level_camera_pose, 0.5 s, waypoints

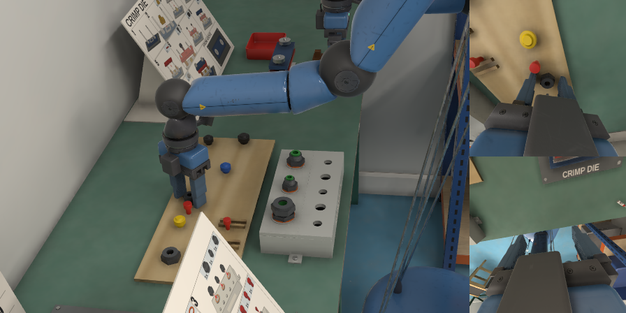R 174 727 1461, 0 100 0, 21 0 98, 94. L -162 843 1132, 0 100 0, -74 0 67, 46. Base. Camera 857, -5 55 83, 100 8 0
R544682615500600500521500598094 L459711533500600500426500567046 B500500500

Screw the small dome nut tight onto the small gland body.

L459711533500600500426500567000
